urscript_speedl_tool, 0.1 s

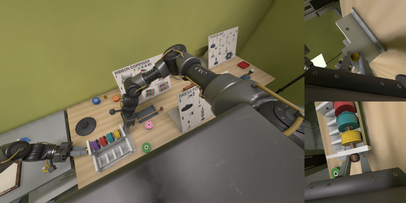R -163 643 234, -23 88 -41, -48 26 84, 26. L -371 648 112, 91 40 11, -37 66 65, 25. Base. Camera 737, 0 83 56, 100 0 0

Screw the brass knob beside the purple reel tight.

speedl(in_tool([0.000, 0.000, 0.000, 0.00, 0.00, 0.00]), a=5) # right
rq_move(227) # right
speedl(in_tool([-0.007, -0.002, 0.004, -1.17, -0.03, 1.87]), a=5) # left
rq_move(227) # left
set_base([0.000, 0.000, 0.00])
